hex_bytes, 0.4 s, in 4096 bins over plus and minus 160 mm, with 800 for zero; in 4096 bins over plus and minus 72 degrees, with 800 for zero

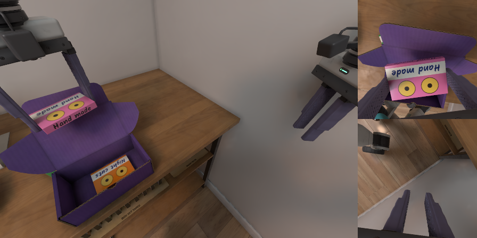R 316 255 234, 0 100 0, 10 0 99, 30. L -260 198 244, -2 100 1, 56 0 83, 108. Base. Head 6 43. Camera 417, 0 68 73, 100 0 0

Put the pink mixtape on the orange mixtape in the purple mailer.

800800800800800800C364CB7CEC6E8017FA9803BC800800800800800
